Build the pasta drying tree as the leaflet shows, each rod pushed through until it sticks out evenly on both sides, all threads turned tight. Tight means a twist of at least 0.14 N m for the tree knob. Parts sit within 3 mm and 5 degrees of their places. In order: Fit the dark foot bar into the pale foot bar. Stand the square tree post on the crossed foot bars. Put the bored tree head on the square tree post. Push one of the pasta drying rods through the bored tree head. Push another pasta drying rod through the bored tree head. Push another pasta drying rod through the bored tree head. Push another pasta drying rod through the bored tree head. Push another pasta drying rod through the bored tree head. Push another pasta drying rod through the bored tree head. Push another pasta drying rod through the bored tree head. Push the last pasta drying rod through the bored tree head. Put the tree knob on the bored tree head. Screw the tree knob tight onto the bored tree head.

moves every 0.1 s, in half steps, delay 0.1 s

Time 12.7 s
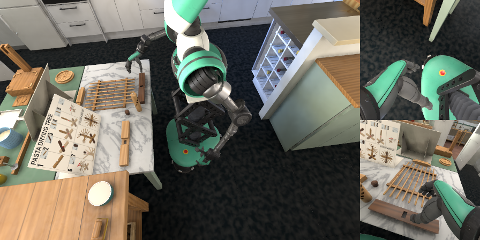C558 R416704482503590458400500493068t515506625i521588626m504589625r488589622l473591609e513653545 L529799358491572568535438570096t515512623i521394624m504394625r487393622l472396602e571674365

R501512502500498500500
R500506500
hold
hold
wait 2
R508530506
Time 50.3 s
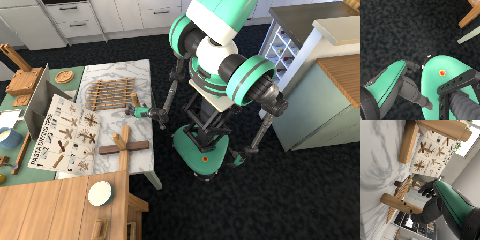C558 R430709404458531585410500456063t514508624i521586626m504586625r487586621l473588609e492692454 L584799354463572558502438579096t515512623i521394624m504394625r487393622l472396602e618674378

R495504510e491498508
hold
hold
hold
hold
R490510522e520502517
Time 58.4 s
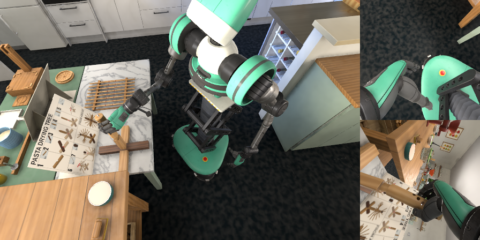C558 R409670348409541507492499400030t515522624i521569625m504567625r488566622l473567609e471684441 L584799354463572558502438579096t515512623i521394624m504394625r487393622l472396602e618673378

R510502494508500512500
R509504495506500510500
R507508496505500509500
R503510497
R500510500
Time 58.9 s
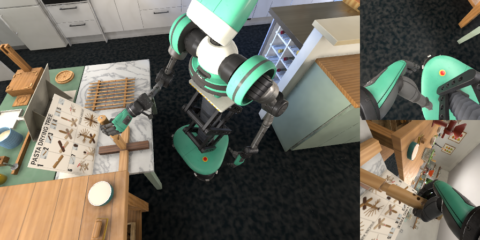C558 R411671347406532509491504400030t515522624i521569625m504567625r488566622l473567609e472684442 L584799354463572558502438579096t515512623i521394624m504394625r487393622l472396602e618673378

R498510501
R498510501
R498510501
R498508501
R498510501
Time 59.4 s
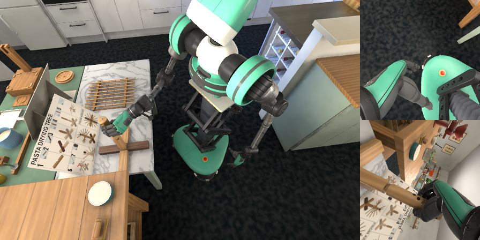C558 R410674347406532509492504400030t515523624i521569625m504567625r488566622l473567609e472685443 L584799354463572558502438579096t515512623i521394624m504394625r487393622l472396602e618673378

R498510501
R500510500i500484496l500497499
R500508500
hold
hold
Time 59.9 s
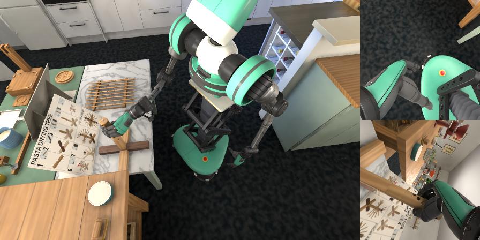C558 R410676347406533509492504400030t515522624i522569626m504567625r488566622l473567609e473685443 L584799354463572558502438579096t515512623i521394624m504394625r487393622l472396602e618673378

hold
Rt499516496i499492498m500496499r500498499l500499500
Rt500499500i500499500m500499500r500499500l500501500
Ri500501500m500501500r500501500
Rt500499500i501502500m500502500r500502500l500502500
Rt500499500i500503500m500503500r500503500l500503500
Rt500498500i500503500m500503500r500503500l500503500
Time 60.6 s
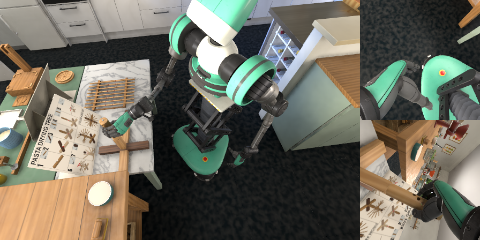C558 R410676347406533509492504400035t515520624i522571626m504569626r488567622l473568609e473685444 L584799354463572558502438579096t515512623i521394624m504394625r487393622l472396602e618673378

R500500500t500494500i500508500m500508500r500510500l500511500
Rt500490500i500512500m500513500r500515500l500516500
Rt500492500i500509500r500512500l500513500
Ri499505500r500507500
Rt500499500l500502500
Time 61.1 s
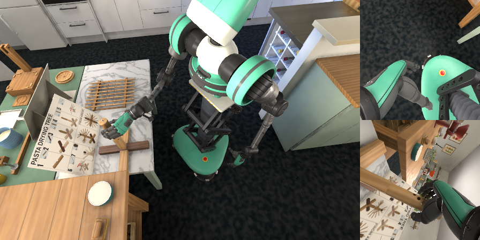C558 R410676347406532509492504400057t515511625i522583626m504582626r488582622l473585609e473685444 L584799354463572558502438579096t515512623i521394624m504394625r487393622l472396602e618673378

hold
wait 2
R524492498
R550482497e500500494
R566476494e492496494
R564478495500502500500e497496490
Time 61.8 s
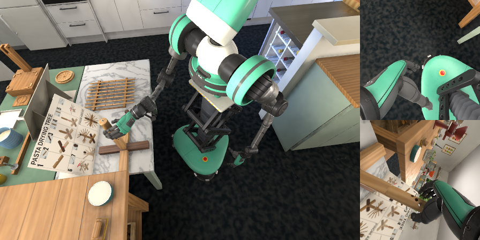C558 R415675347406533509492504400058t515510625i521583626m504583626r488584622l473586609e474685443 L584799354463573558502438579096t515512623i521394624m504394625r487393622l472396602e618674378

R551482496e495494488
R536488496e486492493
R517492499e485492497
hold
R500500500
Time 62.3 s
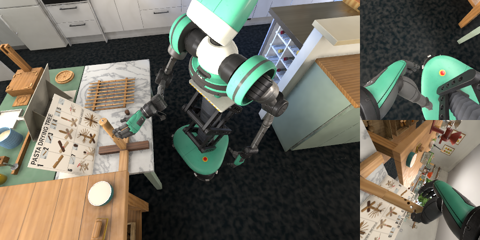C558 R426671346406532510491504400058t515510625i521583626m504583626r488584622l473586609e471684442 L584799354463572558502438579096t515512623i521394624m504394625r487393622l472396602e618674378

hold
hold
Rt500498500i500503500m500495498r500499500
Rt500491501i498511501m501481489r500484495l501492501
Rt500483500i496514500m502464468r501467480l504471495
Rt500481498i495518497m502467460r502460457l507453472
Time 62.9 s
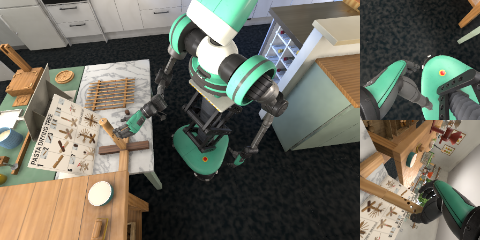C558 R426671346406532510491504401061t515505625i520591627m504570619r488574619l473581610e471684441 L584799354463572558502438579096t515512623i521394624m504394625r487393622l472396602e618673378

Rt500486497i496512497m502481462r502473454l505463457
Rt500493498r501490469l502483459
hold
Rm500500497l500500493
Rr500500498l501500498
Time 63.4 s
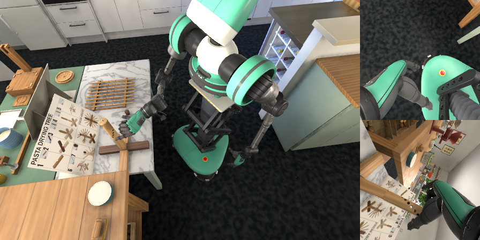C558 R426671346406532510491504401072t515488623i515606624m506543575r490540570l478538563e471684441 L584799354463572558502438579096t515512623i521394624m504394625r487393622l472396602e618673378

R500496500t500508502i500497501r500500496l500501497
R500474500490508501500t500514502i500492502e495496488
R502448499480516501500t500515500i500489502e479484476
R502430499473522502500t500512496i500488501e466472466
R500422497470524502500t500510490i500489494e459462461
R499422498469524503500t501512484i500490491l501500500e467462455
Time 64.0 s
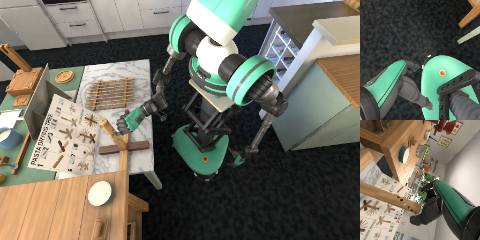C558 R426662346407533515481493402050t515504623i515594626m506543574r490540566l478539559e467681437 L584799354463572558502438579096t515512623i521394624m504394625r487393622l472396602e618674378

R500422500469526503500t501509486i501489484e484472453
R498430507470526502500t501511491i501489487
R493434514470524502500t501511496i501490491
R485442523470524502500t501511499i501490497
R482448531469526503500i501494500
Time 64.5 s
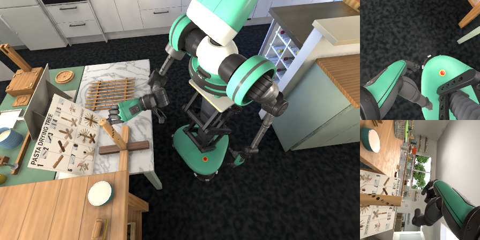C558 R426643347411537526461466414024t517521607i516575608m506543574r490540566l479539559e463674427 L584799354463572558502438579096t515512623i521394624m504394625r487393622l472396602e618673378

R480452535469526503500i500495500
R478454537469526503500t500497500i501496500
R477460541470524502500t500498500i500497500
R475468548470526502500t500501500
R468480561470526502500t500500499i500498499e489500515
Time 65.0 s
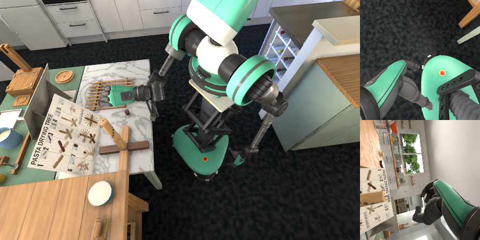C558 R421631356417543534445444438015t517525606i517567608m506543574r490540566l479539559e463672423 L584799354463572558502438579096t515512623i521394624m504394625r487393622l472396602e618673378

R461494572469526503500t500503499i501495498m500500498r500501498l500500498e486506530
R455504580470526505500t500500499i500499500m500501500r501500500l500500501
R453510584471526503500t500503500i500498500m500500499r500500499l500500499
R455510586470524502500t500500501i499503501m500500501r500500501l500500501
R455510586470524502500m500500501
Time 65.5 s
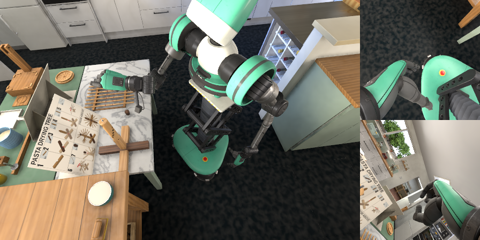C558 R411630375424551539437429469011t517528605i518564607m506544573r490540566l479539559e461674430 L584799354463572558502438579096t515512623i521394624m504394625r487393622l472396602e618674378

R453508587470526502500e508518535
R453506587470526502500e512516529
R454502588470526502500e518518519
R454500588471526503500e519516510
R453502587471526503500
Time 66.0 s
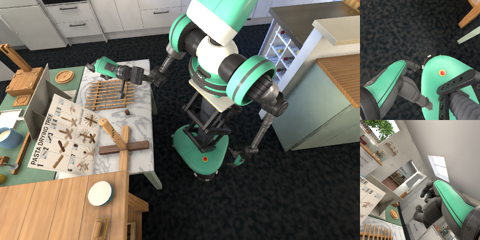C558 R400632398431561540435424504012t517528606i517566608m506544574r490540566l478539559e463678439 L584799354463572558502438579096t515512623i521394624m504394625r487393622l472396602e618673378

R455504586470526502500
R458516580470526502500
R461532572470526502500
R468558558470526502500
R473578549470526502500e520518527
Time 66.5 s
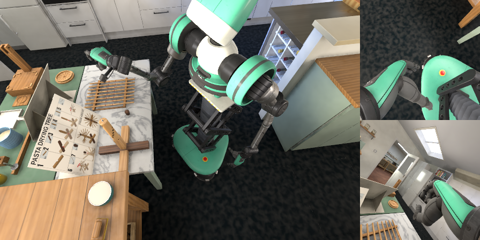C558 R389636420439570537441428538012t517528606i517567608m506544574r490540566l478539559e466681442 L584799354463572558502438579096t515512623i521394624m504394625r487393622l472396602e618674378

R477592541471526503500e526518531
R478598539471526503500e531520521
R482604534470524502500e538520507
R485606531470524502500e538518502
R488604523471522503500e533514501
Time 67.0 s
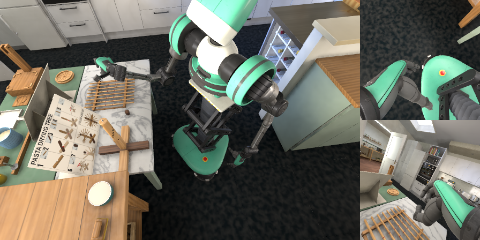C558 R384660431444577530455441568012t517528606i517567608m506544574r490540566l478539559e474686447 L584799354463573558502438579096t515512623i521394624m504394625r487393622l472396602e618674378

R492608515473522502500e520510514
R494612508474520501500e517508511
R497612503477520501500e520508502
R500612500477520501500e514506507
R500612500476518502500e508504509
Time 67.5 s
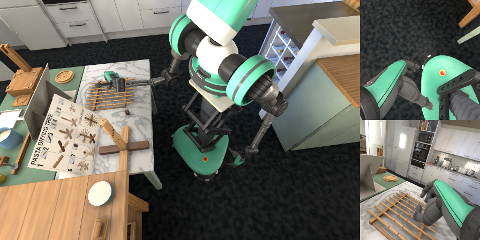C558 R382689435447582521472459587012t517528606i517567608m506544574r490540566l478539559e480689448 L584799354463573558502438579096t515512623i521394624m504394625r487393622l472396602e618673378

R498610501476518502500e500500513
R498610501477518501500e495498512
R494598500482514500500e483494517
R493582498484510500500e479492518
R493556498492506499500e482494510
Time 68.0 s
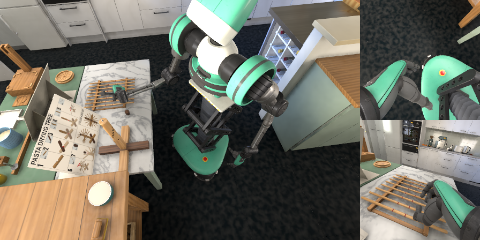C558 R381717435448585513487477596012t517528606i517567608m506544574r490540566l478539559e480689452 L584799354463572558502438579096t515512623i521394624m504394625r487393622l472396602e618674378

R494532500
R496514501
hold
hold
R499498498498500501500
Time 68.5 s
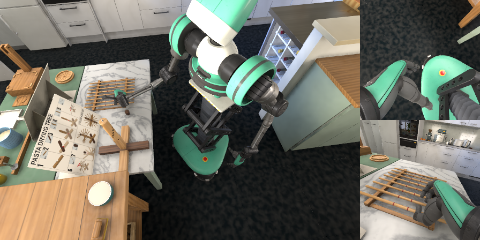C558 R380726435449585512490480598012t517528606i517567608m506544574r490540566l478539559e477688453 L584799354463572558502438579096t515512623i521394624m504394625r487393622l472396602e618674378

hold
hold
hold
R495524497500498500500
R489546493500496500500
R486552493
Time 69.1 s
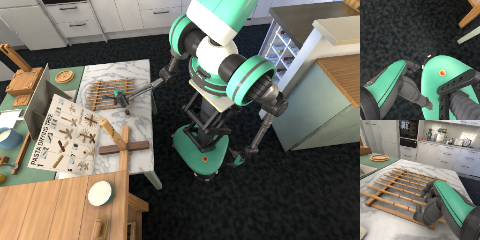C558 R380727434448585511489481598012t517528606i517567608m506544574r490540566l478539559e477688452 L584799354463572558502438579096t515512623i521394624m504394625r487393622l472396602e618674378

R488542495
R492528496
R496516498
R497506500
hold
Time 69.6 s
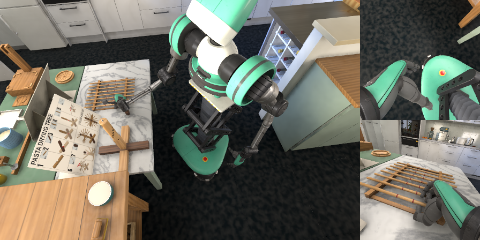C558 R377737433448585510488481597012t517528606i517567608m506544574r490540566l478539559e475687449 L584799354463572558502438579096t515512623i521394624m504394625r487393622l472396602e618674378

hold
hold
Rt501505500i501495500
hold
Rt500504500i500495500
Rt500502500i501495500
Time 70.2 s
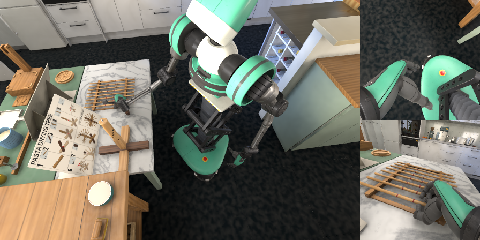C558 R377737433448585510488481597006t518532606i518562608m506544574r490540566l478539559e475687449 L584799354463572558502438579096t515512623i521394624m504394625r487393622l472396602e618674378

Ri500495500
Rt500501500i501495500
Rt500503500i501495500
Rt500503500i501495500
Rt500504500i500495500
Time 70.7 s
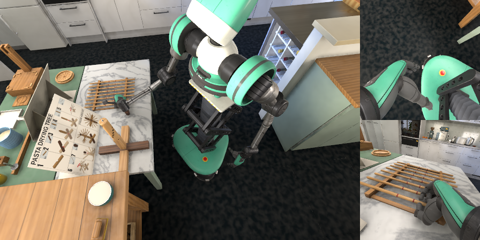C558 R377737433448585510488481597000t518534607i519555608m506544574r490540566l478539559e475687449 L584799354463572558502438579096t515512623i521394624m504394625r487393622l472396602e618674378

Rt500500499i500499499
Rt500501498i500498498m500500497r500500498l501500498
Rt500502498i501496497r500500497
Rt500503499m500500497l501500497
Rm500500497r500500497
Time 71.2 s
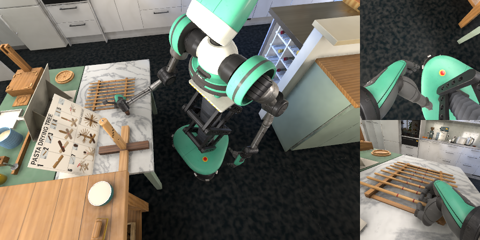C558 R377737433448585510488481597000t518534607i519554608m506544572r490540564l479539558e475687449 L584799354463572558502438579096t515512623i521394624m504394625r487393622l472396602e618674378

hold
Ri500497499m500500498r500501498l500501498
hold
R503488500
R510470502
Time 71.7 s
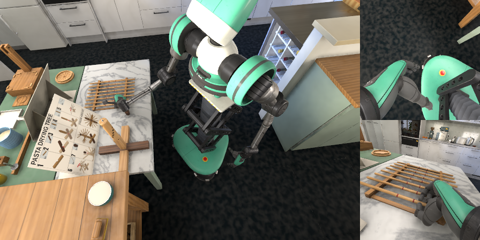C558 R377737433448585510488481597000t517534607i519554609m506544569r490541561l479540555e475687449 L584799354463572558502438579096t515512623i521394624m504394625r487393622l472396602e618674378

R515450508500498497500
R514434517499494496500
R509420529498488494500e510502549
R501412541498482491500e505498561
R496406548498476488500e502494564
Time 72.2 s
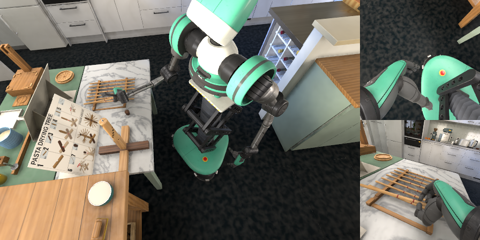C558 R380721437451587506482483597000t517534607i519554609m506544569r490541561l479540555e478688456 L584799354463572558502438579096t515512623i521394624m504394625r487393622l472396602e618674378

R494406549497472487500e498490562
R493410548495470488500e498486562
R495420544495466491500e498484559
R496426535496464493500e500484555
R496432527496462495500e500484550
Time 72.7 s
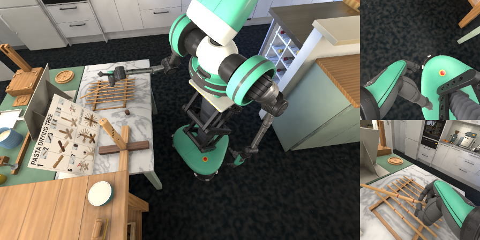C558 R379699448460591491455489589000t517534607i519554609m506544569r490541561l479540555e479685472 L584799354463572558502438579096t515512623i521394624m504394625r487393622l472396602e618673378

R497438518496462498500e502484546
R501446510497462500500
R504450502497460500500
R506456495497460503500
R508462488498462504500
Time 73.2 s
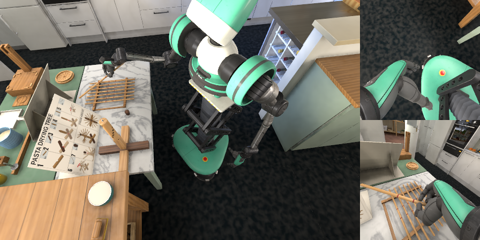C558 R379684451467591475427492568000t517534607i519554609m506544569r490541561l479540555e479681483 L584799354463572558502438579096t515512623i521394624m504394625r487393622l472396602e618674378

R510468484497462505500
R515472477497462505500
R518478472497462505500
R521482466496462508500
R523490462496460508500e521496519
